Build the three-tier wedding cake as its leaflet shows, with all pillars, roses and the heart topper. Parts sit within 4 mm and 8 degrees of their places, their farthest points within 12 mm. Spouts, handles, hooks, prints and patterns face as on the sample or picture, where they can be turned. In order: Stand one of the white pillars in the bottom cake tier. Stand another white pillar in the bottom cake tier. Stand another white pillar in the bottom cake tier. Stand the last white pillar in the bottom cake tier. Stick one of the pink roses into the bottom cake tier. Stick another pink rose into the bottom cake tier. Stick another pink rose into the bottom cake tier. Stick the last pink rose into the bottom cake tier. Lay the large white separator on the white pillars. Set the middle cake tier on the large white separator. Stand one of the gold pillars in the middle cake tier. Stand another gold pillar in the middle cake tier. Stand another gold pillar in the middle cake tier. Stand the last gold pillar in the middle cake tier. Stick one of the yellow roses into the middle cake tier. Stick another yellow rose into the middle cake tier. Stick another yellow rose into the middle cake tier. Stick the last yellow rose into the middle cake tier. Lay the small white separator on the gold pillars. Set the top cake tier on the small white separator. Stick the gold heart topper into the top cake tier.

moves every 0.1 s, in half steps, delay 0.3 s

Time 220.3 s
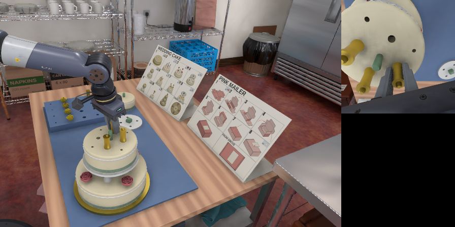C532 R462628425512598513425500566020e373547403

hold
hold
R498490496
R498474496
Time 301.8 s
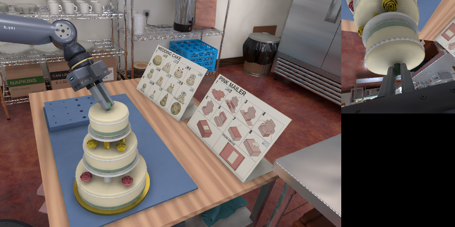C532 R462600414556577468549501587012e348536404

hold
hold
R499502494502500499518
hold
hold
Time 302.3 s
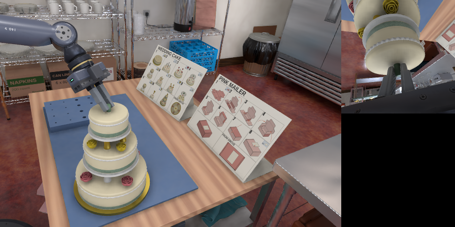C532 R462601414556576468549501587012e348536404

hold
R498502496
hold
R500492496
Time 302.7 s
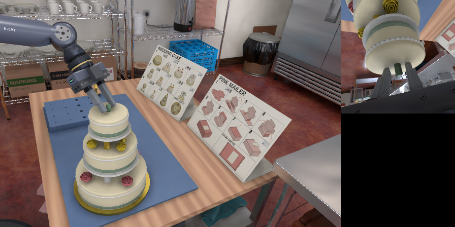C532 R462601414556576468549500587030e348536404

R500474496
R498462501
R494460510
R488472530500496500503
R479498559500488500500
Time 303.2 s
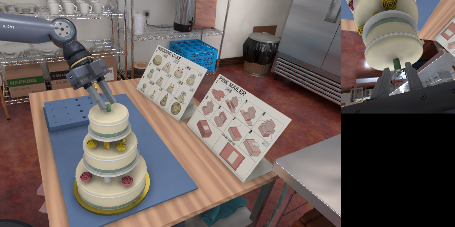C532 R462597414556576469549500587030e348536404

R473520577501480502500
R472530585501472502500
R475532581501464502500
R477530573501462502500
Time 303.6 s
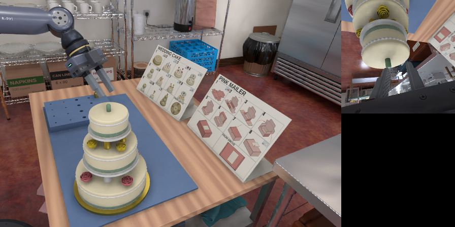C532 R459593424558576472543500590033e345535405

R479528568501462502500
R477526569501460502500
R477526567501460502500
R477528567503462501500
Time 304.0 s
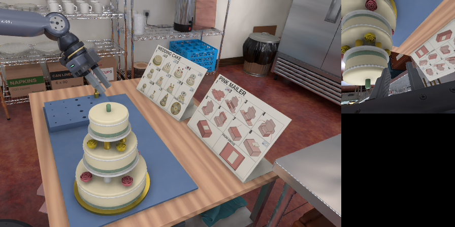C532 R454600442562577487519501598033e342535406

R478528566501462502500
R476528565501462502500
R476526565501462502500
R475526568501462502500
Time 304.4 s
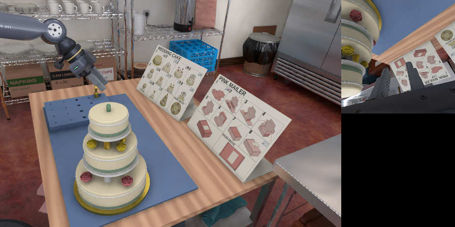C532 R449605458562578506489500599033e341534407

R476526565501462502500
R476526565501462502500
R474526566499462503500
R474526566498462501500
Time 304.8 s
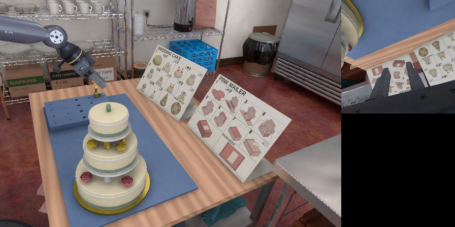C532 R444611474557579523462500592033e343535409

R474528566500460500500
R473526564501460502500
R473526564501462502500
R473528564500462500500
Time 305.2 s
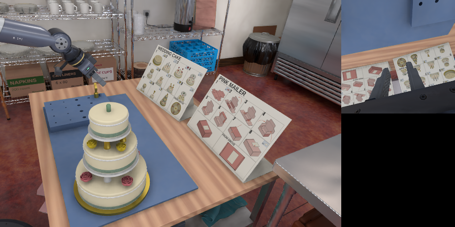C532 R438617489547580538437501578033e346537414

R473526564500462500500
R472526562498462501500
R472526562498460501500
R472526562500460500500
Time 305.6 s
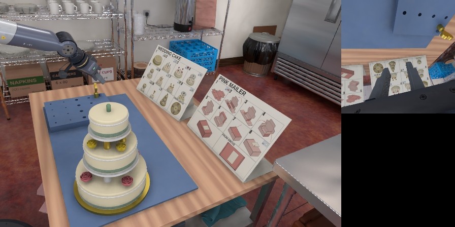C532 R433623505534580549417500556033e351539420

R471526560500462500500
R470526561500462500500
R470526561498462501500
R471526560498462501500
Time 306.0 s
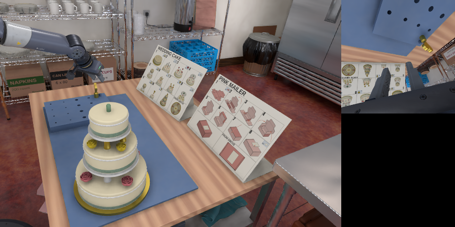C532 R427628519518581556405500530033e357544428

R471526560500462500500
R471528560500464500500
R468530567500464500500
R466534572500468500500
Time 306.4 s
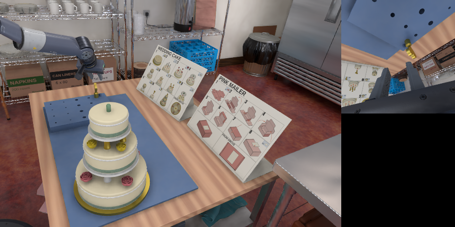C532 R421634534501582558400500501033e364552437

R467540569500476500500
R475540554500486500500
R483534535502492499500
R490528516
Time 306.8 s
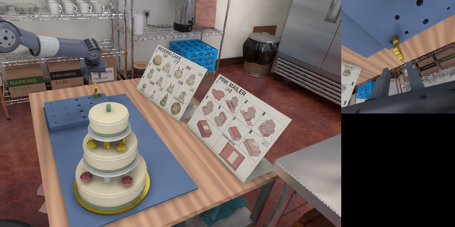C532 R414641550486582555403500476033e369563449

R495518503
R498508496
hold
R497500495
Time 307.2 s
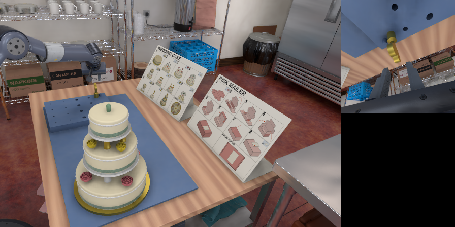C532 R412648557484582555404500471033e370572456

hold
R497500495500498500500
R498502496500494500500
R500508496500492500500
R499514494500492500500
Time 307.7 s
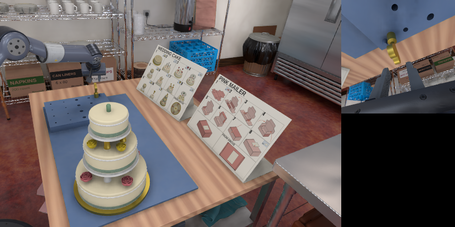C532 R412649558484582555404500471033e370572457

R497528495501494502500
R496546495
R496548495
R496538495
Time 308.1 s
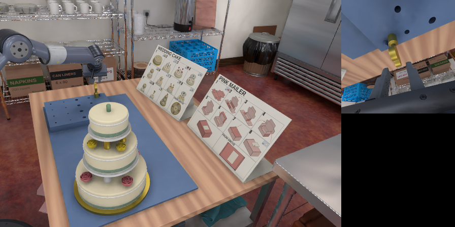C532 R412651558480582553406500466033e372575458

R497522495
hold
hold
R497500495500500500467
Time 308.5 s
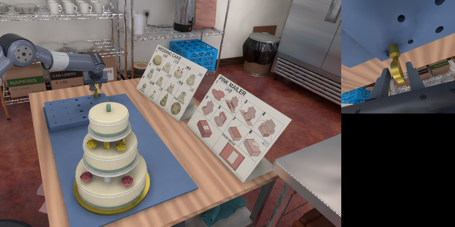C532 R412660558480582553406499465033e373579459

hold
hold
hold
hold
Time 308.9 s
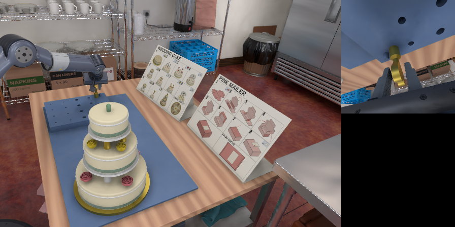C532 R412661558480582553406499465023e374579460

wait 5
R496498497
hold
hold
hold
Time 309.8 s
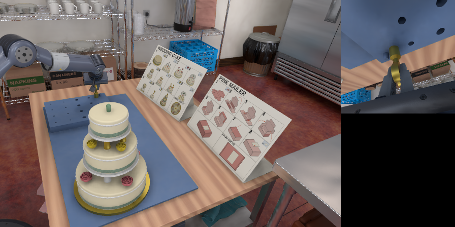C532 R412661558480582553406499465010e374579460

R497480495
R499460489
R505444473502504499500
R513436454502508499500
R523438433500518500500
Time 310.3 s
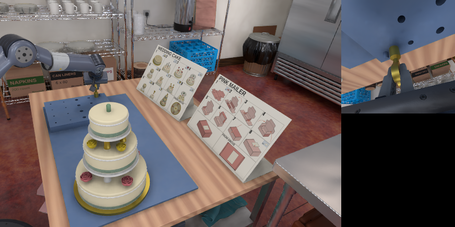C532 R412659558480582553406499465010e373579460

R531446421498528501500
R528456424500534500500
R526464434500536500500
R524468440500538500500
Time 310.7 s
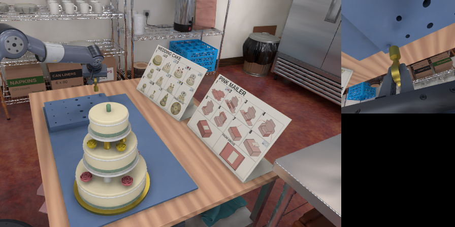C532 R415647549484582555404500473010e371567452

R524468440500538500500
R522468440500538500500
R524470440500538500500
R523470438500538500500
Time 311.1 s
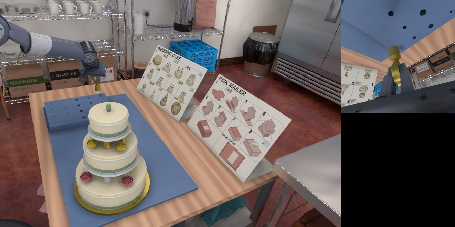C532 R421638535500582557400500500010e366555440

R523470438500538500500
R524468440500538500500
R523468438500538500500
R522470436500538500500
